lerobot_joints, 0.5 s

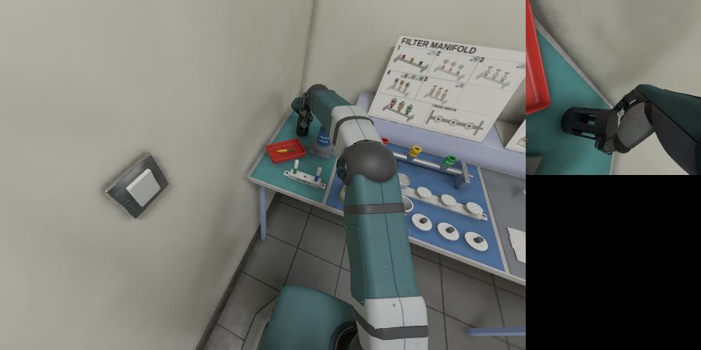R joints -28 52 54 25 -49, 769 363 97, 52 -24 -82, 41 91 0, 35, tips 15 11 124, 15 78 125, 6 44 72. Torso joints 472. Base. Camera 9 206 616, 57 27 -78, 43 -90 0
{"j1.pos": -28.3, "j2.pos": 51.7, "j3.pos": 53.7, "j4.pos": 25.4, "j5.pos": -49.4, "grip.pos": 36, "thumb_x.pos": 15.2, "thumb_y.pos": 11.3, "thumb_z.pos": 124.4, "index_x.pos": 15.2, "index_y.pos": 78.4, "index_z.pos": 125.3, "middle_x.pos": 6.0, "middle_y.pos": 43.7, "middle_z.pos": 72.1, "t1.pos": 471.5, "forward.pos": 0.0, "left.pos": 0.0, "turn_left.pos": 0.0}

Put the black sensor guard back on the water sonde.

{"j1.pos": -28.2, "j2.pos": 49.7, "j3.pos": 47.0, "j4.pos": 34.0, "j5.pos": -49.4, "grip.pos": 20, "thumb_x.pos": 16.3, "thumb_y.pos": 28.1, "thumb_z.pos": 122.4, "index_x.pos": 16.2, "index_y.pos": 62.5, "index_z.pos": 122.9, "middle_x.pos": 6.0, "middle_y.pos": 43.8, "middle_z.pos": 67.4, "t1.pos": 471.6, "forward.pos": -0.1, "left.pos": 0.0, "turn_left.pos": 0.0}
